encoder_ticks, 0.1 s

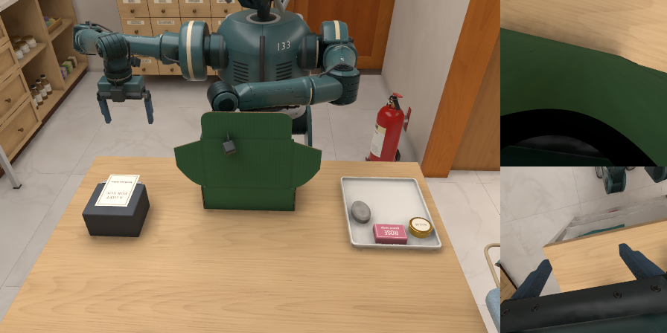R joints -8 98 29 125 -71 103 -141, 311 -366 127, 0 0 -100, 0 100 0, 110. L joints 98 -2 -88 68 -83 95 -111, 476 -76 78, 0 0 -100, -2 -100 0, 49. Torso joints 278. Base. Camera 1289 39 742, -78 -6 -62, -6 100 -2
1962,3158,2381,3465,1238,3222,445,110,3167,2026,1048,2820,1103,3126,790,49,278,0,0,2048

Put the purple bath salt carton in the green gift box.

1962,3157,2381,3465,1238,3222,445,110,3128,2031,1022,2837,1076,3088,797,39,278,0,0,2048
